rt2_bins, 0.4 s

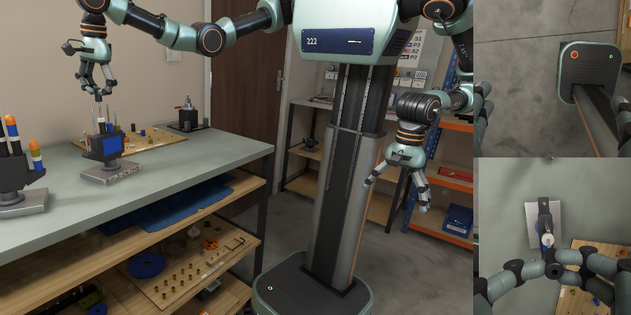R 678 -358 1091, 3 -10 -99, 36 -93 11, 8, tips 0 -14 130, 12 11 130, -12 11 130. L 151 262 876, 0 0 -100, 0 -100 0, 126, tips 0 75 145, 12 -74 147, -12 -74 147. Base. Camera 924 481 1226, -63 -69 -36, -75 66 4

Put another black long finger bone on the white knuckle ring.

0 128 128 123 128 128 128 255 128 128 128 128 128 128 128 128 128 128 128 128 128 128 128 0 128 128 128 128 128 128 128 128 128 128 128 128
